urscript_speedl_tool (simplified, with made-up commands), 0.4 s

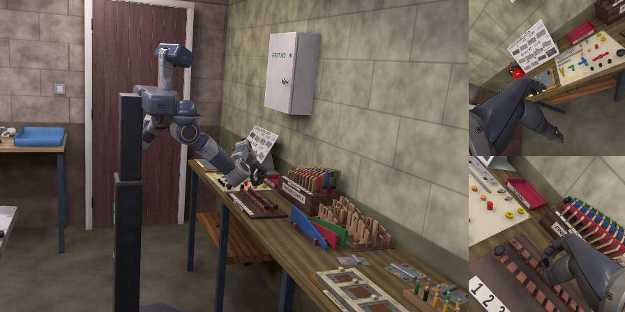R 158 614 2161, -1 100 5, 82 -2 58, 14, tips 15 31 124, 23 61 125, 6 59 125, -10 42 56, -22 41 51. L -312 422 2519, -1 100 0, -83 -1 -56, 96, tips 15 12 123, 21 -106 124, 4 -106 125, -13 -107 122, -28 -104 102. Base. Camera 710, 2 22 98, 100 -7 0

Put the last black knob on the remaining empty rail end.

right: speedl(in_tool([0.181, 0.076, 0.032, -0.02, 0.04, -0.12]), a=5)
right: rq_move(255)
right: set_thumb([0.000, 0.000, 0.000])
right: set_index([0.000, 0.000, 0.000])
right: set_middle([0.000, 0.000, 0.000])
right: set_ring([0.000, 0.000, 0.000])
right: set_little([0.000, 0.000, 0.000])
left: speedl(in_tool([0.000, 0.000, 0.000, 0.00, 0.00, 0.00]), a=5)
left: rq_move(0)
left: set_thumb([0.000, 0.000, 0.000])
left: set_index([0.000, 0.000, 0.000])
left: set_middle([0.000, 0.000, 0.000])
left: set_ring([0.000, 0.000, 0.000])
left: set_little([0.000, 0.000, 0.000])
set_base([0.000, 0.000, 0.000])
